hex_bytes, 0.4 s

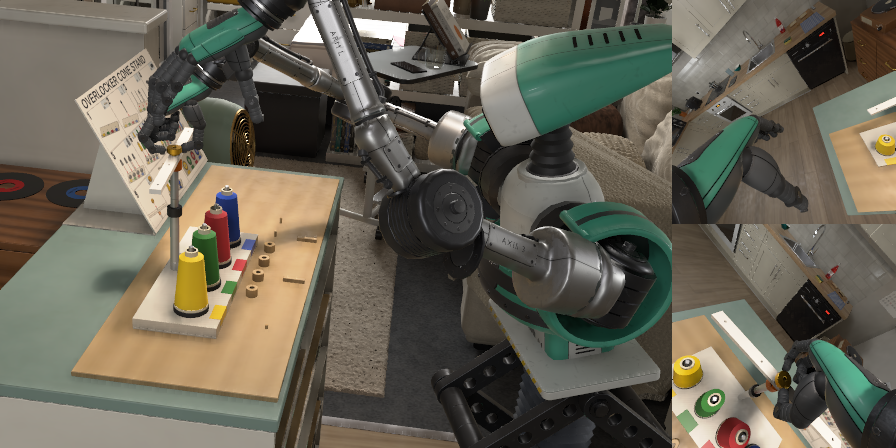R -234 521 1332, 0 100 -1, -97 0 -25, 13, tips 14 27 107, 22 66 107, 7 44 71, -10 42 64, -22 40 58. L -132 331 996, 0 100 1, 99 0 15, 96, tips 15 12 123, 21 -106 124, 4 -106 125, -13 -107 122, -28 -104 102. Base. Camera 1627, 3 43 90, 100 -8 0

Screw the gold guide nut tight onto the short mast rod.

800800800800800800FFF8118797E97F77827DE800800800800800800800800800800800800800800800000800800800800800800800800800800800800800800800800800800
